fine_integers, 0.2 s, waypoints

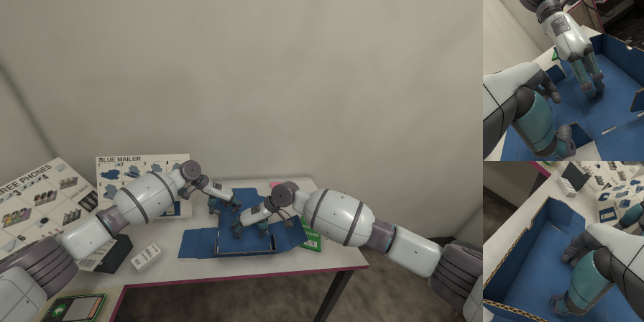R 678 -46 23, 8 1 -100, 4 100 1, 70, tips 21 15 153, 30 106 155, 6 105 154. L 759 61 65, 0 -10 -99, -5 99 -10, 29, tips 23 -26 135, 24 -95 139, 8 -55 93. Base. Head -1 31. Camera 185 -2 675, 86 -1 -51, -1 -100 0
67833,-4605,2338,633,30592,156,7023,2093,1508,15289,2995,10594,15498,565,10549,15429,75943,6131,6535,833,-31360,1636,2867,2300,-2557,13521,2357,-9474,13894,835,-5453,9334,0,0,0,-121,5437

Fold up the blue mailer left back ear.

67857,-4704,-345,615,30596,-275,7056,2088,1722,15290,3082,11140,15465,571,10582,15405,75847,3773,5630,831,-31192,2723,3040,2282,-2438,13623,2383,-9462,13883,837,-5461,9333,-3,-1,-2,-121,5437
